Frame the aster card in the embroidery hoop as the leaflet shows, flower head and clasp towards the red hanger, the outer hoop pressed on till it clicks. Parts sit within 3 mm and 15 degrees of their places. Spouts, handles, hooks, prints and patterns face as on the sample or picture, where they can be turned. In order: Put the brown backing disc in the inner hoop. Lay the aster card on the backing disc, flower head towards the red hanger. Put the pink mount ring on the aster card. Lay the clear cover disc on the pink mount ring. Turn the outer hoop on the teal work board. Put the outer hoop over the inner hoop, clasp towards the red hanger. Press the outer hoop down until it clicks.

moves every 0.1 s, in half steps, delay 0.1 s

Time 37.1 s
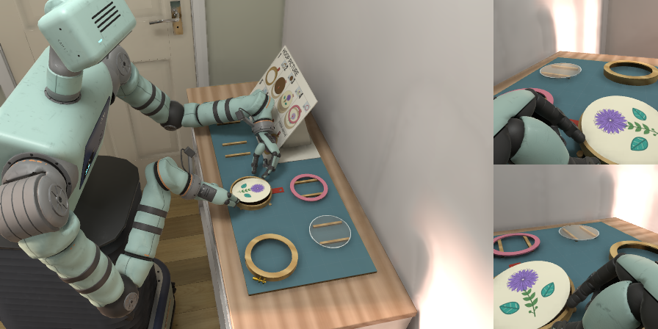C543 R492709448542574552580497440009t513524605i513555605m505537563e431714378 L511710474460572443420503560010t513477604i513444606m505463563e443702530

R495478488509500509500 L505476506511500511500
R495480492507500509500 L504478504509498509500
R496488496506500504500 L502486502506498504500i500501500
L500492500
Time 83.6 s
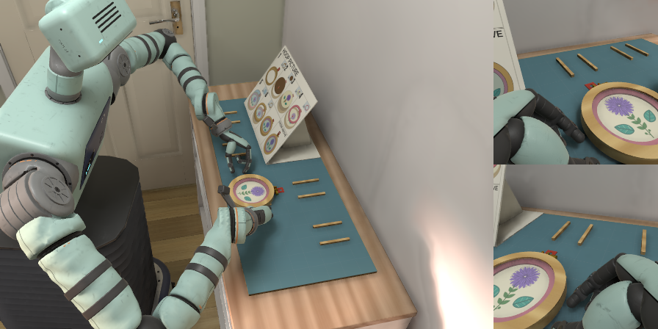C543 R506711437475571566596512524012t513522605i513557605m505537563e457684338 L496711478497571430401488493013t512479604i513442605m505463562e434661567

R497458484t500483500i500517500 L491460513t500517500i500483500
R494450479t500485500i500514500 L485452515500502500500t500514500i500486500
R488446477 L481446516
R484446475500502498500 L479444516500502498500
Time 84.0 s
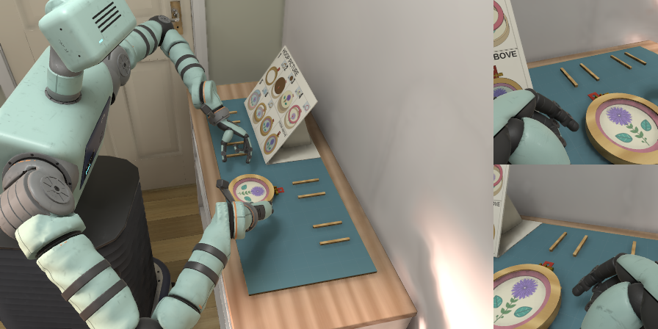C543 R505701433475571566596512524038t513505605i513574605m505537563e458678334 L494701482496571430401488493038t512495605i513425605m505463562e432648570

R484448477 L479448514500502498500
R485460483 L483462511
R491474489 L487476507500502500500
R496486496500500500500 L494486503
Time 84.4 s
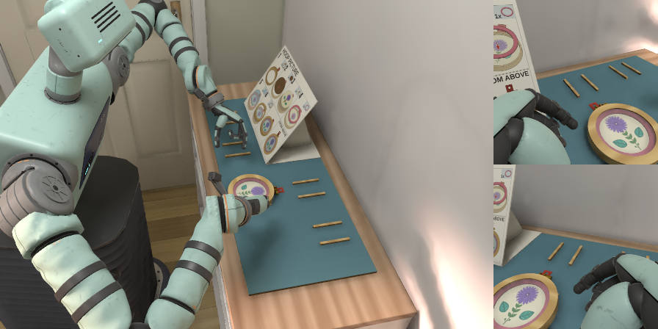C543 R502693429477571566597511523041t513502605i513575605m505537563e457672329 L490693484496571430401489495040t512497604i513424605m505463562e428635571

hold
hold
L496498500
hold
hold
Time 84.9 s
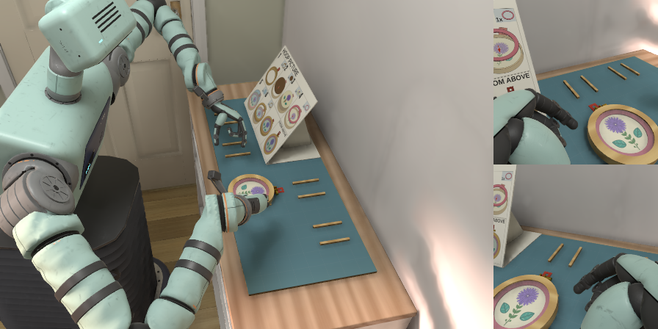C543 R502692429477571566597511523041t513502605i513575605m505537563e457672329 L490692484496571430401489495040t512497604i513424605m505463562e428634571

hold
hold
hold
hold
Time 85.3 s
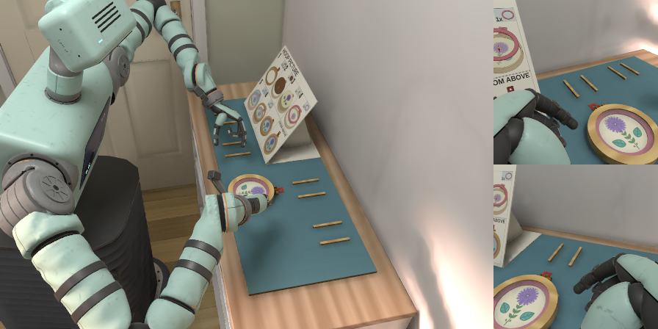C543 R502693429477571566597511523041t513502605i513575605m505537563e457672329 L490692484496571430401489495040t512497604i513424605m505463562e428634571

hold
hold
hold
hold
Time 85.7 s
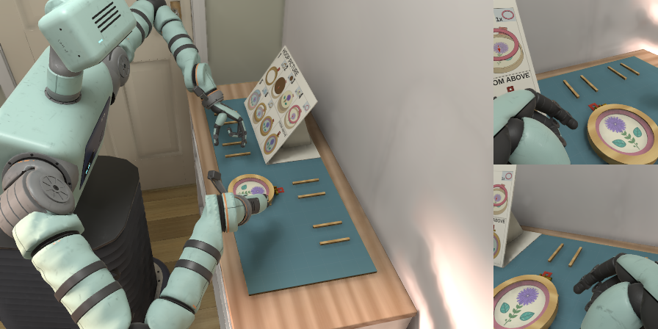C543 R502693429477571566597511523041t513502605i513575605m505537563e457672329 L490692484496571430401489495040t512497604i513424605m505463562e428634571

done
